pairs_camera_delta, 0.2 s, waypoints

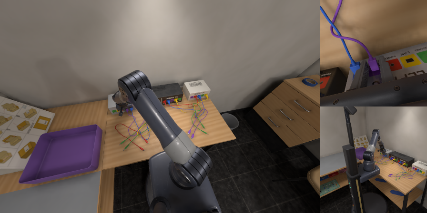R -273 27 884, -6 38 92, -96 21 -15, 25. Base. Head -12 53. Camera 770, 0 -61 -80

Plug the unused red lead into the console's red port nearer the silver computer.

position x=+2 y=-7 z=-20 rotation rx=+0.0 ry=-0.6 rz=-0.8 grip=+20 | base forward=+0 left=+0 turn_left=+0.0
